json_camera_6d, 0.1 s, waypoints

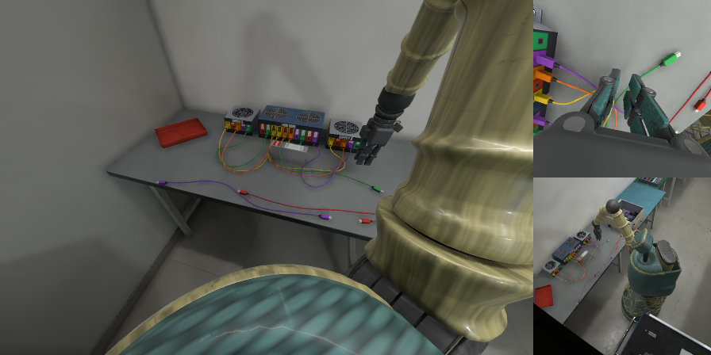R 370 -73 679, -1 69 72, -10 72 -69, 18. Base. Head -27 46. Camera 527, 0 -69 -72
{"arm": {"position": [0.370, -0.073, 0.679], "rotation": [0.995, 0.080, -0.061, -0.100, 0.716, -0.691], "gripper": 0.018}, "base": [0.000, 0.000, 0.000], "head": [-0.469, 0.810]}

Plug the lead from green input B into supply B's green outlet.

{"arm": {"position": [0.381, -0.047, 0.662], "rotation": [0.888, 0.336, -0.313, -0.459, 0.634, -0.622], "gripper": 0.018}, "base": [0.000, 0.000, 0.000], "head": [-0.466, 0.810]}
